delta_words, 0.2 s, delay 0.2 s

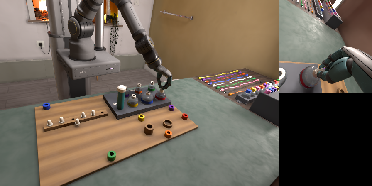R 159 338 654, 5 100 2, 98 -5 -17, 3, tips 13 30 104, 18 47 105, 3 43 105. Base. Camera 1177, 7 51 86, 99 -13 0

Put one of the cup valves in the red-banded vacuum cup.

R down 1 open 5t500497500i500503500m500503500 B500500500
